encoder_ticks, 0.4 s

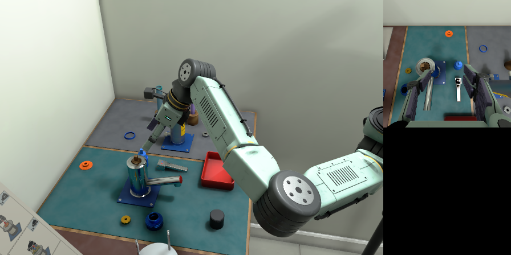R joints -63 100 73 105 -78 -86 125, 811 106 991, 51 12 -85, 22 -98 0, 71. Torso joints 619. Camera 414 727 1583, 32 -73 -61, -92 -40 0
1332,3180,2878,3242,1166,1067,3465,71,619

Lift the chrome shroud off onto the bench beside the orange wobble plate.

1300,3163,2876,3158,1136,1072,3582,71,618
